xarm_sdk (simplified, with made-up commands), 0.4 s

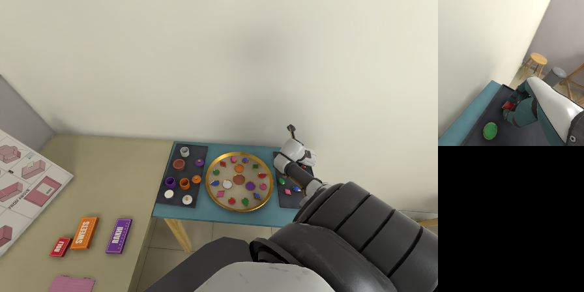R 268 -678 801, 28 -19 -94, -56 -83 0, 7, tips 15 31 124, 16 62 125, 7 44 72, -10 40 63, -21 39 57. Base. Head -36 50. Camera 52 -51 1547, 52 -37 -77, -58 -81 0
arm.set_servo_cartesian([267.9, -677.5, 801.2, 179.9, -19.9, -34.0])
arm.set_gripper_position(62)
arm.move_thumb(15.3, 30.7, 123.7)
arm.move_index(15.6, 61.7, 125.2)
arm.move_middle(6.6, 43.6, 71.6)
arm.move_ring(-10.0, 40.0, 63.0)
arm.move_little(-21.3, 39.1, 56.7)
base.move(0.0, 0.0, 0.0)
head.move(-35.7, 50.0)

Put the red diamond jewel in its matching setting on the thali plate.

arm.set_servo_cartesian([296.1, -633.0, 824.8, 179.8, -19.9, -34.0])
arm.set_gripper_position(0)
arm.move_thumb(16.1, 42.2, 120.1)
arm.move_index(17.6, 49.7, 121.2)
arm.move_middle(6.7, 43.7, 66.6)
arm.move_ring(-10.0, 41.1, 58.3)
arm.move_little(-20.2, 40.4, 54.2)
base.move(0.1, 0.1, 0.0)
